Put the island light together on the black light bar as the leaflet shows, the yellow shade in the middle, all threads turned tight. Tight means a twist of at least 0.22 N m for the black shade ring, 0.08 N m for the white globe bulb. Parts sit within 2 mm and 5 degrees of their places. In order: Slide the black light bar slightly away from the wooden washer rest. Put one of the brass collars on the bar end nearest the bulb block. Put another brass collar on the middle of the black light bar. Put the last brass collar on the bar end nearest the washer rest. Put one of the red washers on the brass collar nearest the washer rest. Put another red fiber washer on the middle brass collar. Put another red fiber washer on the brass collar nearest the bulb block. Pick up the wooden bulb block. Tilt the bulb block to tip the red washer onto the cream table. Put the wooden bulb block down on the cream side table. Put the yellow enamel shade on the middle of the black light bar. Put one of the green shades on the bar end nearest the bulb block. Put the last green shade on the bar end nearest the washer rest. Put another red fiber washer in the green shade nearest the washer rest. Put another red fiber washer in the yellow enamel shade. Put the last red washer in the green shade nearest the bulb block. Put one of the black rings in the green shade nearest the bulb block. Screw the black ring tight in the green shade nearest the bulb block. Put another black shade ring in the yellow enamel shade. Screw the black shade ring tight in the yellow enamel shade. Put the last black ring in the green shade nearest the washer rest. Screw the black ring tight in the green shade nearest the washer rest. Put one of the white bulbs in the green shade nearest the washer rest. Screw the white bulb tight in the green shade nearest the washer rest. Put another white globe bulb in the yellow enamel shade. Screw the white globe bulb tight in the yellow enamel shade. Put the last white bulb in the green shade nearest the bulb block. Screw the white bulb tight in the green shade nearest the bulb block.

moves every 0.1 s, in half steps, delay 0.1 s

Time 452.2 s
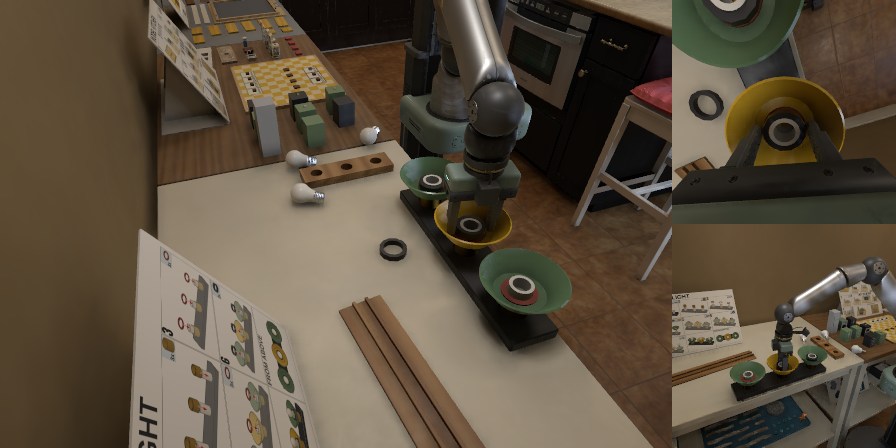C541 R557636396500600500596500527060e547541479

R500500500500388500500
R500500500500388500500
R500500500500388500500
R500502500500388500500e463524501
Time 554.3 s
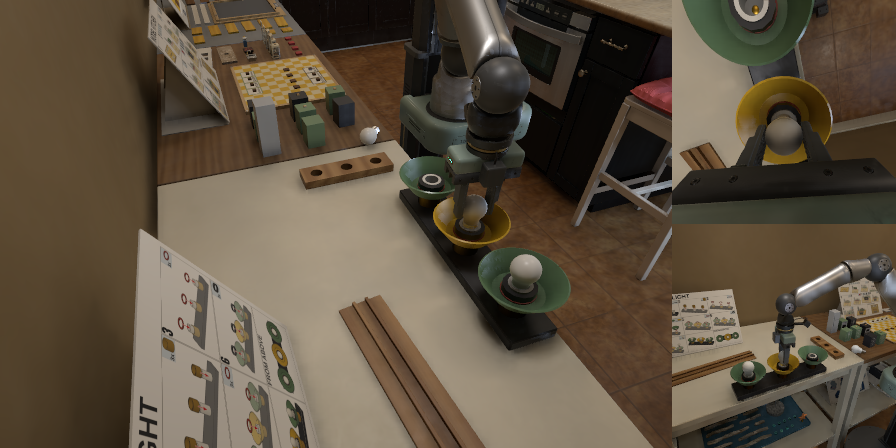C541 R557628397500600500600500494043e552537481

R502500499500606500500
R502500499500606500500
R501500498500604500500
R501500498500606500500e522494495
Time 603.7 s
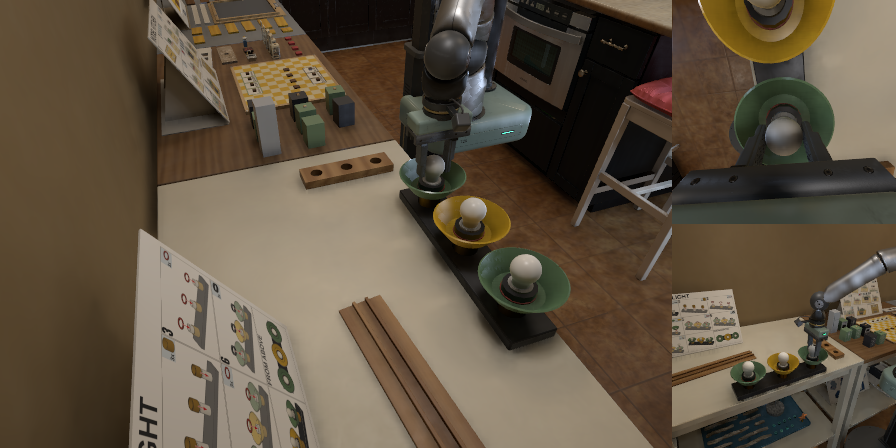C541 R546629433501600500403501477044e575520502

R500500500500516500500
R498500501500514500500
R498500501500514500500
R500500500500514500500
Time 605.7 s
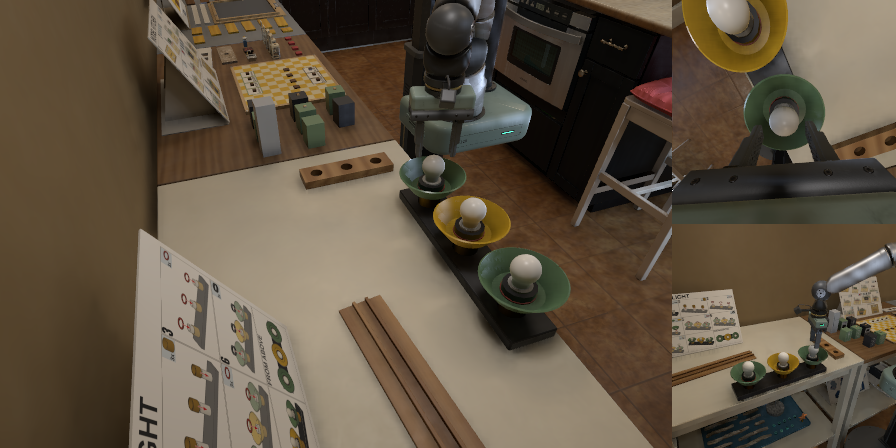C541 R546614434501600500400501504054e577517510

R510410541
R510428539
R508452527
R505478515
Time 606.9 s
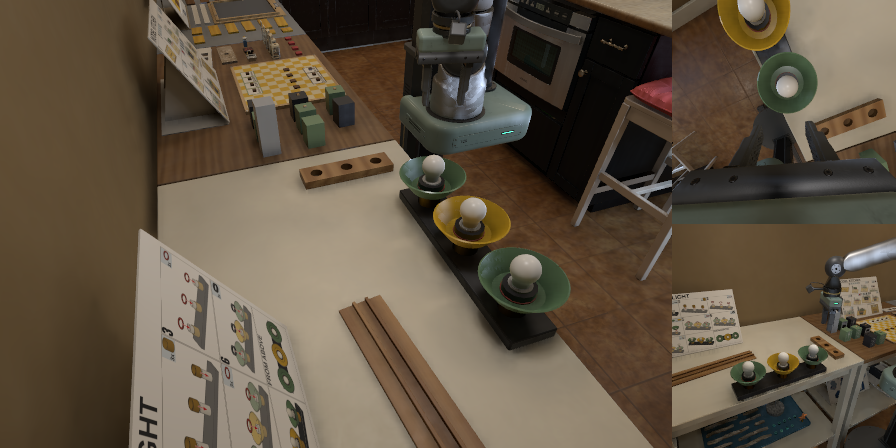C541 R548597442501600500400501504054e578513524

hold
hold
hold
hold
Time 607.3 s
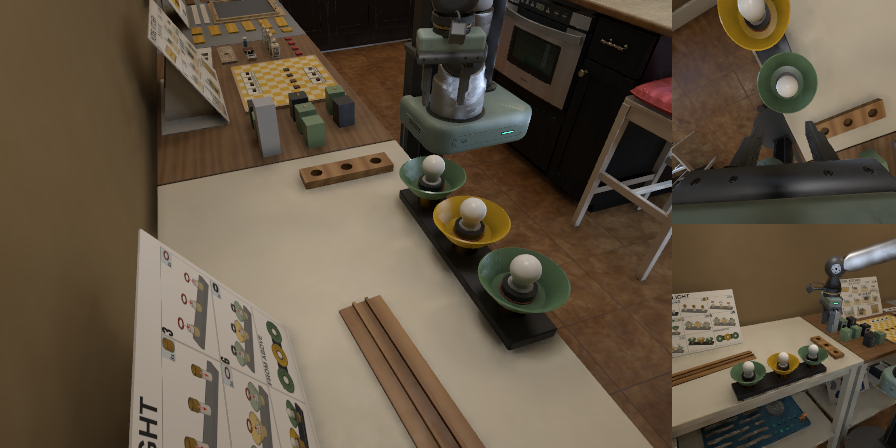C541 R548597442501600500400501504054e578513524

done
